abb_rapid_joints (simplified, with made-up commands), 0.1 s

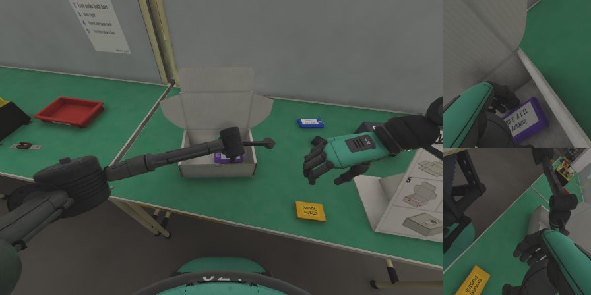R joints 57 96 -61 129 120 -61 -61, 313 -251 165, -2 -1 -100, 8 100 -1, 46, tips 15 17 124, 21 77 125, 4 77 125, -13 78 122, -28 80 110. L joints 58 18 -79 94 18 -82 77, 491 -34 23, 0 2 -100, -100 -3 0, 68, tips 15 -6 124, 21 -88 125, 4 -88 125, -12 -89 122, -28 -89 109. Torso joints 279. Base. Head 0 46. Camera 118 0 528, 63 0 -78, 0 -100 0
T_ROB_R: MoveAbsJ [56.7,96.0,-60.6,129.4,119.9,-60.8,-61.4], v10, fine, tool0;
T_ROB_R: g_MoveTo 45.7;
T_ROB_R: Set_thumb [15.0,16.6,124.3];
T_ROB_R: Set_index [20.5,77.1,125.0];
T_ROB_R: Set_middle [3.7,77.4,125.3];
T_ROB_R: Set_ring [-12.8,77.5,121.9];
T_ROB_R: Set_little [-27.7,79.8,109.7];
T_ROB_L: MoveAbsJ [57.8,17.6,-79.1,94.5,18.4,-82.4,76.8], v10, fine, tool0;
T_ROB_L: g_MoveTo 67.7;
T_ROB_L: Set_thumb [15.0,-5.5,124.4];
T_ROB_L: Set_index [21.2,-88.2,125.5];
T_ROB_L: Set_middle [3.8,-88.2,125.4];
T_ROB_L: Set_ring [-12.4,-88.5,121.7];
T_ROB_L: Set_little [-27.5,-88.9,109.3];
Set_torso [279.3];
Set_base [0.0,0.0,0.0];
Set_head [0.1,45.8];

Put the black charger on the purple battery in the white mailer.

T_ROB_R: g_MoveTo 46.1;
T_ROB_R: Set_thumb [15.3,16.0,124.4];
T_ROB_R: Set_index [20.5,77.3,125.0];
T_ROB_R: Set_ring [-12.8,77.6,121.9];
T_ROB_R: Set_little [-27.7,79.9,109.6];
T_ROB_L: MoveAbsJ [60.9,18.2,-75.8,99.1,21.9,-88.1,74.9], v300, fine, tool0;
T_ROB_L: g_MoveTo 67.1;
T_ROB_L: Set_thumb [15.1,-5.7,124.4];
T_ROB_L: Set_index [21.1,-88.0,125.5];
T_ROB_L: Set_middle [3.8,-88.5,125.3];
T_ROB_L: Set_ring [-12.4,-89.0,121.7];
T_ROB_L: Set_little [-27.0,-89.7,109.3];
